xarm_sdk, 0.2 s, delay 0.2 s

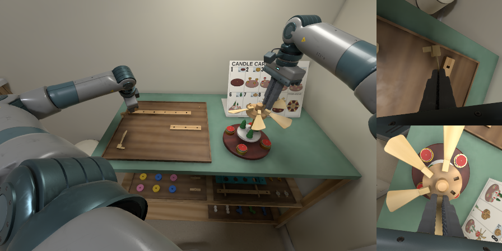R 700 137 209, -2 1 -100, 58 81 0, 11. L 420 701 76, 17 44 -88, 32 82 47, 2. Base. Head 40 43. Camera 118 57 566, 56 47 -68, 64 -77 0
right.set_servo_cartesian([700.1, 136.9, 209.1, -179.9, -1.2, 144.4])
right.set_gripper_position(74)
left.set_servo_cartesian([420.2, 700.8, 76.4, 152.0, 0.1, 159.0])
left.set_gripper_position(12)
base.move(0.0, 0.0, 0.0)
head.move(40.0, 42.9)

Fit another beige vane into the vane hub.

right.set_servo_cartesian([698.8, 135.9, 209.1, -179.8, -1.2, 140.9])
right.set_gripper_position(1)
left.set_servo_cartesian([420.1, 695.7, 85.7, 153.9, 1.2, 161.8])
left.set_gripper_position(1)
